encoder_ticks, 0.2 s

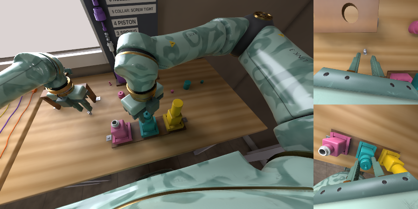R joints 104 19 -88 124 -120 110 38, 339 -29 122, 0 0 -100, 51 -86 0, 34. L joints 80 48 -71 108 120 -120 -95, 479 226 57, 1 -1 -100, -24 -97 0, 31. Torso joints 281. Base. Camera 158 -18 445, 55 -14 -82, -25 -97 0
3235,2263,1048,3453,683,3303,2484,34,2963,2590,1236,3281,3411,680,967,31,281,0,0,2048

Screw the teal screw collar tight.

3195,2259,1073,3450,634,3351,2788,0,2963,2590,1236,3279,3412,680,966,31,281,0,0,2048
